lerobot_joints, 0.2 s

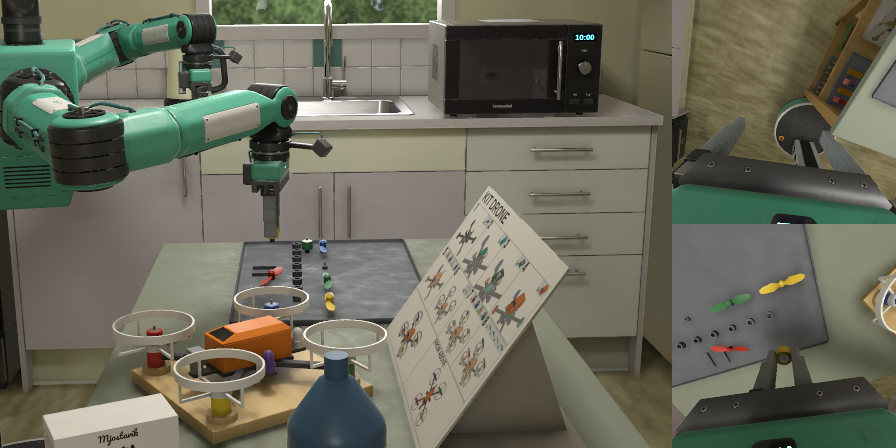R joints 84 80 -81 121 -89 93 61, 453 -415 931, -1 1 -100, -34 -94 -1, 21. L joints 108 65 -90 130 106 -97 66, 417 277 1023, 0 0 -100, 0 -100 0, 110. Torso joints 563. Base. Camera 158 -2013 1341, 24 94 -24, 97 -25 -1
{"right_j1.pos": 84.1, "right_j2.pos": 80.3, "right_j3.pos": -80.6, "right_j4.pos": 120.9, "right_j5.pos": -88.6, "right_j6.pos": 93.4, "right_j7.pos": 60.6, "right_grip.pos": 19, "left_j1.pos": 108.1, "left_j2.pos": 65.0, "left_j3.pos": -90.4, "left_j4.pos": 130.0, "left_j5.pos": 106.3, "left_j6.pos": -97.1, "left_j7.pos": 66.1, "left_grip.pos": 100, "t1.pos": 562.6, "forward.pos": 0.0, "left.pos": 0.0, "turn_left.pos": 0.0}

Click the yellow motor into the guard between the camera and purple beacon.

{"right_j1.pos": 82.9, "right_j2.pos": 86.8, "right_j3.pos": -79.7, "right_j4.pos": 119.6, "right_j5.pos": -88.9, "right_j6.pos": 93.3, "right_j7.pos": 50.7, "right_grip.pos": 7, "left_j1.pos": 108.1, "left_j2.pos": 65.0, "left_j3.pos": -90.5, "left_j4.pos": 130.0, "left_j5.pos": 106.2, "left_j6.pos": -97.2, "left_j7.pos": 66.0, "left_grip.pos": 100, "t1.pos": 562.6, "forward.pos": 0.0, "left.pos": 0.2, "turn_left.pos": 0.0}
